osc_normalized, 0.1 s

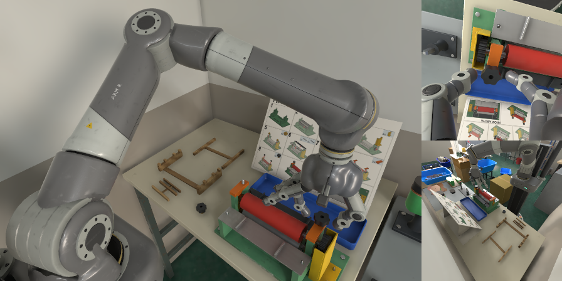R 451 -310 1028, 0 0 -100, -4 100 0, 49, tips 0 -38 176, 30 124 158, 0 35 178, -30 118 163. Base. Camera 16 -368 1518, 64 54 -55, 59 -80 -10

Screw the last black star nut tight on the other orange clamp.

[0.004, -0.002, 0.055, 0.000, 0.000, 0.035, 0.35, 0.000, 0.000, 0.000, 0.000, 0.000, 0.000, 0.000, 0.000, 0.000, 0.000, 0.007, -0.005, 0.000, 0.000, 0.000]
